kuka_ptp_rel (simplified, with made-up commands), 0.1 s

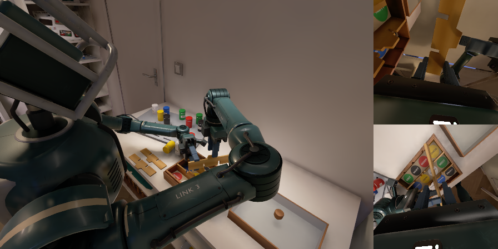R joints 102 11 -94 81 -78 93 -96, 475 -4 1057, 0 -4 -100, -25 -97 4, 32. L joints 43 38 -56 90 144 -63 0, 418 19 1000, -24 -97 -1, -2 0 100, 37. Torso joints 418. Base. Camera 127 -414 1500, 42 74 -53, 88 -48 2

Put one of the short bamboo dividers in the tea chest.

R: PTP_REL {A1 -0.82, A2 -0.29, A3 -0.73, A4 0.00, A5 -0.77, A6 -0.60, A7 0.17}
L: GRIP(0.2)
